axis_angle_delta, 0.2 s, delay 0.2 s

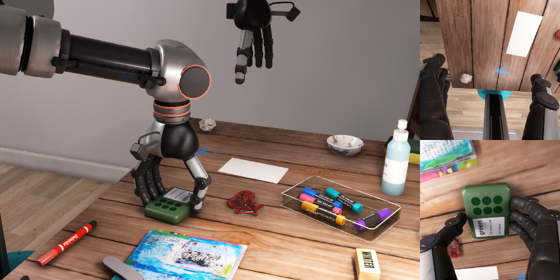R 610 -198 772, -1 0 -100, -99 16 1, 68, tips 0 -46 145, 23 40 147, 0 40 147, -23 40 146. L 657 110 937, 0 0 -100, 0 -100 0, 126, tips 0 76 145, 23 -74 147, 0 -74 147, -23 -74 147. Camera 932 -915 1193, -31 88 -37, 94 34 1

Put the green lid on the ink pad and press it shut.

right position: 0.0 0.0 1.7; rotation: 0.08 -1.00 0.05 0.3; gripper: 8.7; thumb: 0.0 -0.8 0.0; index: 0.0 1.0 0.0; middle: 0.0 1.0 0.0; ring: 0.0 1.1 0.0
left position: 0.0 0.0 0.0
